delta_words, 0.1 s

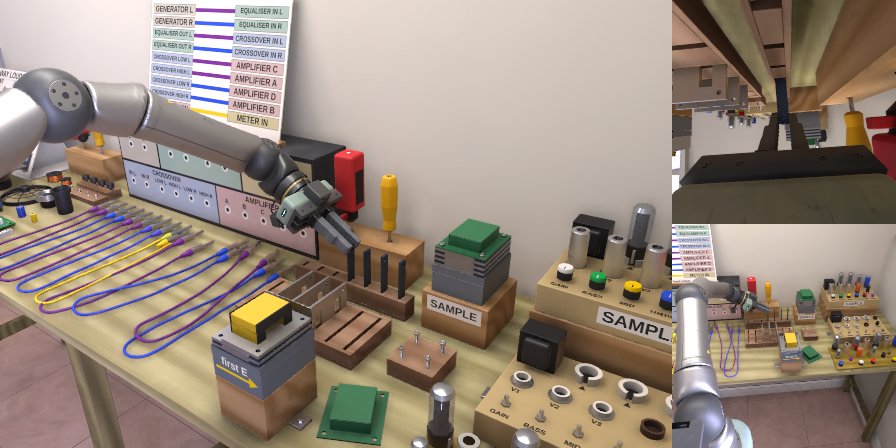R 8 436 876, 68 52 -52, 61 0 80, 15. Camera 539, -1 41 91, 100 3 0

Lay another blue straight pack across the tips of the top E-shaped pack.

R left 1 up 14 near 1 close 15
